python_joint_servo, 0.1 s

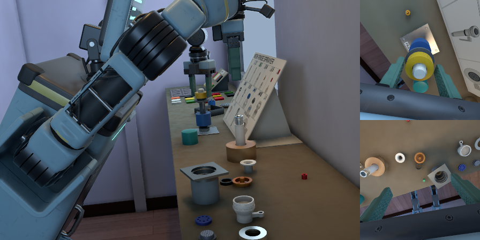R joints 164 14 -91 70 -56 109 -118, 495 -60 285, 0 0 -100, 0 -100 0, 110. L joints 41 133 -8 107 132 -80 65, 392 480 149, -1 0 -100, 84 -54 -1, 56. Torso joints 281. Base. Camera 448 -1072 412, -9 97 -22, 99 7 -10
right.servo_j([2.863, 0.237, -1.588, 1.228, -0.972, 1.909, -2.052])
right.gripper.move(0.110)
left.servo_j([0.724, 2.326, -0.132, 1.870, 2.298, -1.398, 1.126])
left.gripper.move(0.056)
torso.move(0.281)
base.move(0.000, 0.000, 0.000)

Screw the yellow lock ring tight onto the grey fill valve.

right.servo_j([2.862, 0.238, -1.589, 1.230, -0.972, 1.909, -2.051])
left.servo_j([0.723, 2.327, -0.134, 1.868, 2.304, -1.398, 1.541])
